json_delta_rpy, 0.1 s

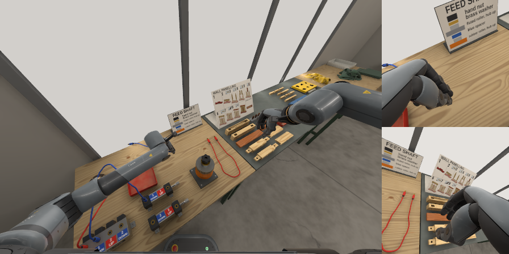R 503 -308 351, 0 0 -100, 100 0 0, 27, tips 17 25 124, 25 68 124, 6 69 125, -15 69 121. L 564 108 107, -8 -44 -90, -85 -44 29, 0, tips 14 -37 125, 23 -47 124, 6 -45 63, -14 -43 56. Base. Camera 131 1 748, 70 0 -71, 0 -100 0

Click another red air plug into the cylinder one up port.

{"left": {"position": {"x": 4.7, "y": -11.1, "z": -0.2}, "rotation": {"roll": 0.0, "pitch": -0.1, "yaw": 0.8}}}
